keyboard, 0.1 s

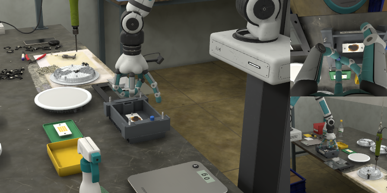R -46 627 1475, -2 100 -2, -55 -3 -83, 7, tips 0 -11 132, 88 -28 145, 7 9 131, -7 10 132, -88 -29 145. Camera 716, 0 39 92, 100 0 0

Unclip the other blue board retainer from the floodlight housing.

> a1 f2 w9 x7
